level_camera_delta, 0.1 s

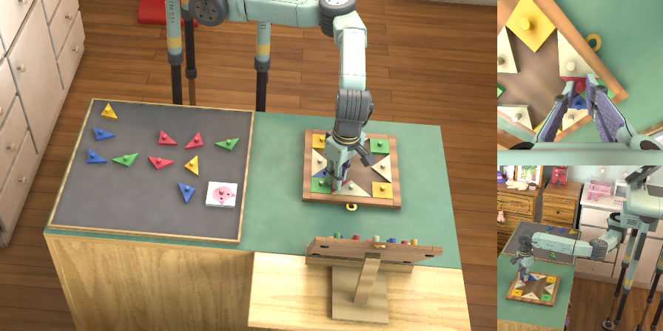R 252 1240 1065, 0 100 1, -74 0 -68, 19. Base. Camera 2022, 2 75 66, 100 -3 0

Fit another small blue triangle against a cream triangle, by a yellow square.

R498478500500500500505 B500500500
